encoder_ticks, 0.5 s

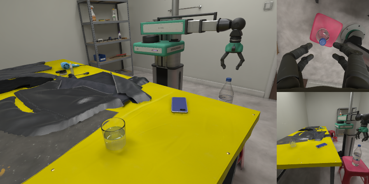R joints -94 73 74 0 -90 168, 2 625 854, 0 0 -100, 28 -96 0, 54, tips 19 -35 147, 18 35 146, -18 36 146, -18 -36 146. Torso joints 770. Camera 1103 941 1141, -62 -68 -39, -71 70 -6
974,73,74,2050,1022,3963,54,19,-35,147,18,35,146,-18,36,146,-18,-36,146,770

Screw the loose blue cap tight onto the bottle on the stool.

done
